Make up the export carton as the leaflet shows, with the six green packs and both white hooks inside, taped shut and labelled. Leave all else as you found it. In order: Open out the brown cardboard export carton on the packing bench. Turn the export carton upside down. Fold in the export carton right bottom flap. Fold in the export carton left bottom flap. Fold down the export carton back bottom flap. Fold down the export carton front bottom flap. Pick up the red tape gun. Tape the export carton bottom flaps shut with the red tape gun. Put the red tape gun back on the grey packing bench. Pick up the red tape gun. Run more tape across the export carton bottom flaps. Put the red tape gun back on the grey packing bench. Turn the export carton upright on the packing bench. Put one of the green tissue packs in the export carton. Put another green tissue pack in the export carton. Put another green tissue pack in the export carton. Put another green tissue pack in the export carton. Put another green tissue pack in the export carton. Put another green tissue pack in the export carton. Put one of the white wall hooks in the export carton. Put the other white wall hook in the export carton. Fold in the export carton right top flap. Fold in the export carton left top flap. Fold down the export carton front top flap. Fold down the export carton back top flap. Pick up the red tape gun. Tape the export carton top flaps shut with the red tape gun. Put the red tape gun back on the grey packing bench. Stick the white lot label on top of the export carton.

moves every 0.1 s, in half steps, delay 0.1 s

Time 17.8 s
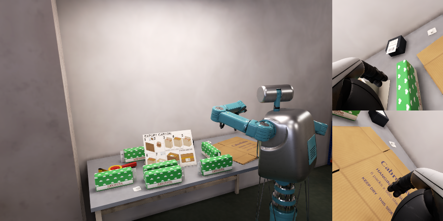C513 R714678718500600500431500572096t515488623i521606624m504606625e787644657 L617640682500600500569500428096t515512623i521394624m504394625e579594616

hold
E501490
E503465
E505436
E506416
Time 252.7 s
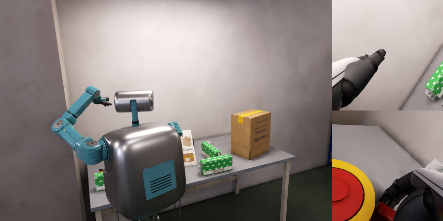C513 R400708674488599494447499584036t514521625i524572625m507572626e487651630 L383586632501598521498521402030t556396574i527356596m504347602e345588554

hold
Rt501498500
hold
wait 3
R500490500
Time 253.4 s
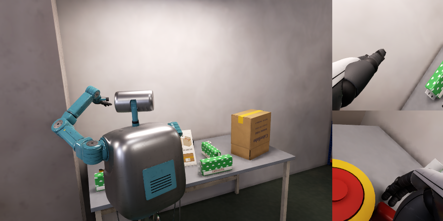C513 R400708675488599494447499585052t515513625i524580625m506580626e487651630 L383586632501598521498521402030t556396574i527356596m504347602e345588554

R500476500
R500454502
R500436502
R500418500
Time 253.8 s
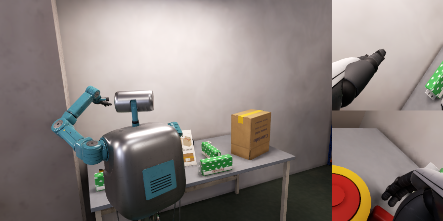C513 R400703675488599494447499585052t515513625i524580625m506580626e488649631 L383586632501598521498521402030t556396574i527356596m504347602e345588554

R502406498
R508400496500498500500e515460525
R516400489500496500500
R529402481502494498500
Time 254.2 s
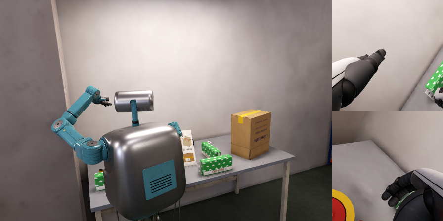C513 R401684674488599494446498584052t515513625i524580625m506580626e490643636 L383586632501598521498521402030t556396574i527356596m504347602e345588554

R541406472502492498500
R549408468502490498500
R551410466504490498500
R553410466504490498500
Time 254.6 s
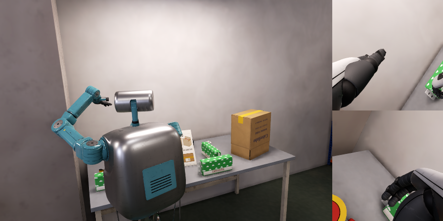C513 R409663669489599496442497581052t515513625i524580625m506580626e499636639 L383586632501598521498521402030t556396574i527356596m504347602e345588554

R553410466502490498500e541456514
R553410466502488498500
R551410466502488498500
R551410464502490498500
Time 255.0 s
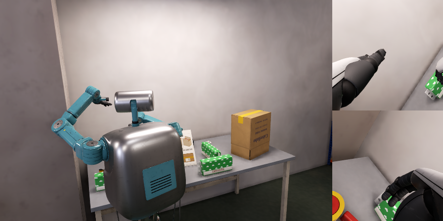C513 R421644662490599498436495576052t515513625i524580625m506580626e508628642 L383586632501598521498521402030t556396574i527356596m504347602e345588554

R553410466504490498500
R553410466504488498500
R553408466502488498500
R551408466502490498500e524438501
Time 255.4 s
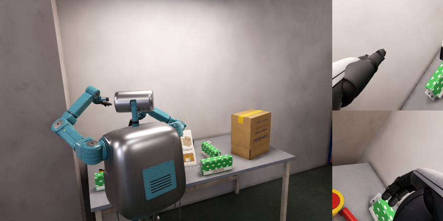C513 R432624654491600501430493571052t515513625i524580625m506580626e514619643 L383586632501598521498521402030t556396574i527356596m504347602e345588554

R551408464502490498500e530430499
R553408464504490498500e538424493
R551410466504490498500e540422486
R549414468502490498500e537428483
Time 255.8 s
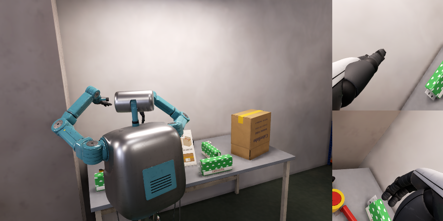C513 R443605647492600503424492565052t515513625i524580625m506580626e520605643 L383586632501598521498521402030t556396574i527356596m504347602e345588554

R547422470502490498500e529438481 Le500498500
R535440479e521454483
R521460485500496500500e518470487
R510480494e510482492
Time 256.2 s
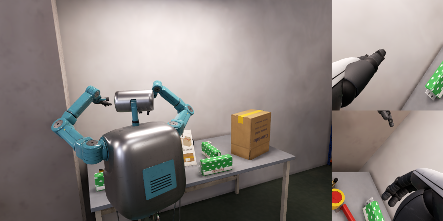C513 R453588641493600505420491560052t515513625i524580625m506580626e527592639 L384586632501598521498521402030t556396574i527356596m504347602e345588554

Re502494498
R500500500
hold
hold
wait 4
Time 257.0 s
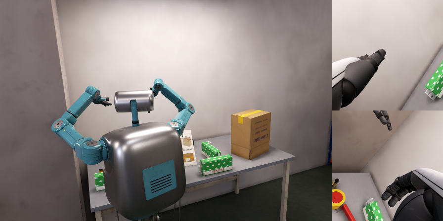C513 R454586640493600505420491559052t515513625i524580625m506580626e528589638 L383586632501598521498521402030t556396574i527356596m504347602e345588554

Lt503502501i500502502
Lt518519512i498510511m500506506
R500500502 Lt521547530i496521519m500519515
Lt499574543i495529522m500533519
Lt457588539i496527517m500533515
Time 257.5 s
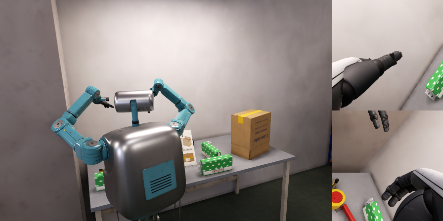C513 R454586640493600505420491559052t515513625i524580625m506580626e528590638 L383586632501598521498521402046t576426595i524371612m504360614e345588554

Lt446570520m500523508
Lt456541504m500514503
Lt479519497
Lt491508498m500504500
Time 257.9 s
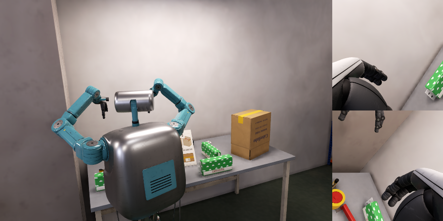C513 R454586640493600505420491559052t515513625i524580625m506580626e528590638 L383586632501598521498521402096t522507625i521393624m504391625e345588554

Lt496503499
Ri500501501
Rt500494500i499508501m500504500
Rt500485501i498513501m499513501
Rt500481500i497520499m498521500
